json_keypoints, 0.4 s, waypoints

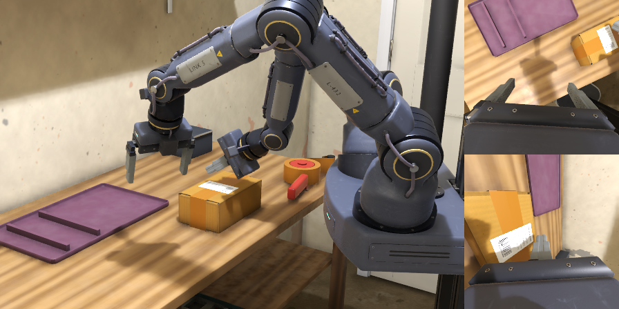R 447 -227 126, 71 -42 -57, 50 -29 82, 0. L 544 52 211, 17 -30 -94, -87 -50 1, 110. Base. Camera 339 1385 691, 3 -95 -31, -100 -4 2
{"right": {"points": [362.7, -177.3, 194.9, 442.4, -224.3, 117.7, 452.3, -230.0, 134.1]}, "left": {"points": [523.9, 88.3, 324.2, 487.7, 19.9, 211.9, 600.2, 85.0, 211.1]}, "base": [0.0, 0.0, 0.000]}

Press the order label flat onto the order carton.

{"right": {"points": [330.5, -226.3, 254.3, 400.1, -267.4, 160.7, 430.1, -284.5, 209.7]}, "left": {"points": [523.5, 88.0, 324.4, 487.3, 19.7, 212.0, 599.8, 84.8, 211.3]}}
